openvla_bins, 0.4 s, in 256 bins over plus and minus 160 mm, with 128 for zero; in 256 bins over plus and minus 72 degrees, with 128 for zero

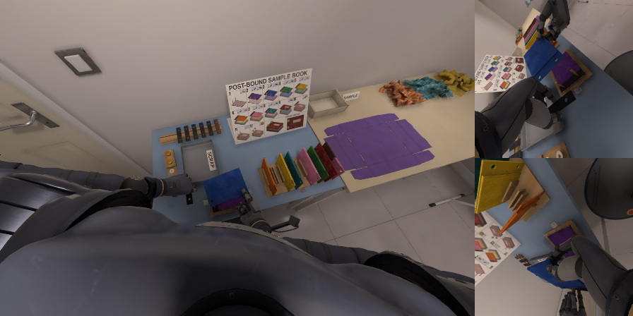R 24 129 604, -46 -78 42, 10 42 90, 0, tips 16 40 124, 25 54 125, 9 55 125, -10 40 62, -20 38 55. L -200 137 646, -4 30 95, -97 23 -12, 10, tips 15 -29 124, 16 -64 125, 7 -44 67, -10 -42 59, -22 -40 53. Base. Head 13 63. Camera 736, 0 -45 -89

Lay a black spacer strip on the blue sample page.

129 140 133 119 139 135 0 128 128 128 128 128 128 128 128 128 128 128 128 128 128 128 128 128 128 128 128 128 0 128 128 128 128 128 128 128 128 128 128 128 128 128 128 128 128 128 128 128 128
